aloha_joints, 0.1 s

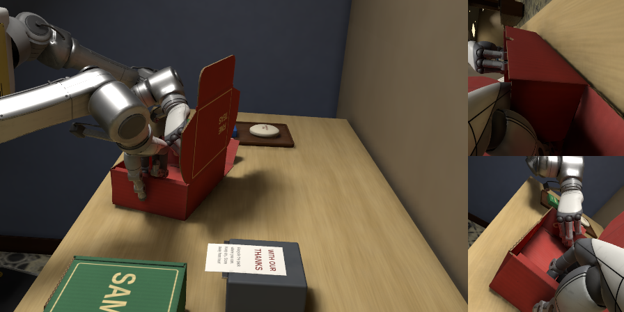R joints 63 56 -51 104 107 -65 -37, 618 -125 48, 0 9 -100, -2 100 9, 4, tips 17 40 134, 25 60 133, 6 60 133, -11 48 61. L joints 43 52 -49 125 40 -52 -26, 648 110 29, 71 2 -70, -2 100 0, 0, tips 17 -41 134, 24 -54 135, 7 -54 134, -11 -46 60. Torso joints 548. Base. Camera 1028 -963 473, -25 90 -35, 96 29 6
[0.753, 0.900, -0.855, 2.181, 0.699, -0.899, -0.447, 0.00, 0.017, -0.041, 0.134, 0.024, -0.054, 0.135, 0.007, -0.054, 0.134, -0.011, -0.046, 0.060, 1.102, 0.971, -0.890, 1.815, 1.871, -1.137, -0.645, 0.04, 0.017, 0.040, 0.134, 0.025, 0.060, 0.133, 0.006, 0.060, 0.133, -0.011, 0.048, 0.061, 0.548, 0.000, 0.000, 0.000]

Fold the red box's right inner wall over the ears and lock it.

[0.750, 0.899, -0.857, 2.176, 0.699, -0.899, -0.446, 0.00, 0.018, -0.082, 0.111, 0.021, -0.039, 0.128, 0.004, -0.033, 0.120, -0.011, -0.046, 0.060, 1.095, 0.971, -0.883, 1.806, 1.882, -1.130, -0.648, 0.00, 0.019, 0.070, 0.120, 0.024, 0.052, 0.130, 0.006, 0.052, 0.129, -0.011, 0.046, 0.060, 0.548, 0.000, 0.000, 0.000]
